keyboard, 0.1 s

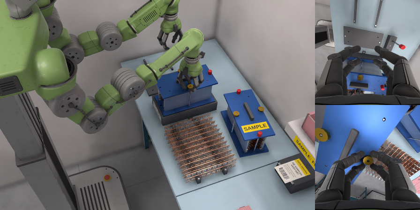R 110 1077 1032, 0 100 -1, 80 0 -61, 12, tips 18 -14 147, 18 14 147, -18 14 147, -18 -14 147. L 33 1042 1273, 0 100 -1, 88 0 48, 32, tips 19 24 147, 18 -24 146, -18 -24 146, -18 23 147. Base. Camera 1278, -2 76 65, 100 3 0

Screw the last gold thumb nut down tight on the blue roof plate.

R> e1 x10 thumb 0 1 0 index 0 -1 0 middle 0 -1 0 ring 0 1 0 L> x1
